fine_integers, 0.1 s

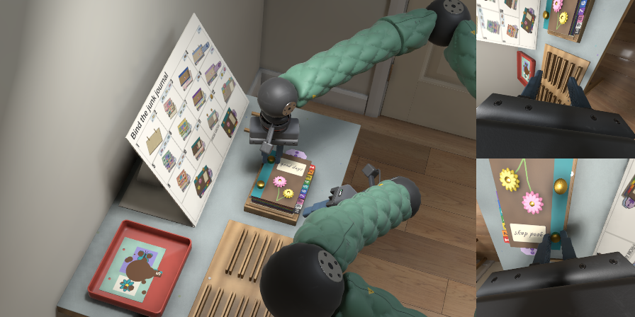R 738 -136 59, 0 0 -100, 89 46 0, 20. L 550 25 132, 70 12 -71, -70 -12 -71, 50. Base. Camera 276 971 1524, 28 -56 -78, -88 -48 3
73767,-13629,5865,16378,26794,9,2000,55032,2511,13220,-18823,15864,-6555,5008,0,0,0

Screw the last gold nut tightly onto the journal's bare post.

73804,-13629,5900,16368,26843,31,2983,55037,2497,13216,-18825,15865,-6557,5008,4,-2,0
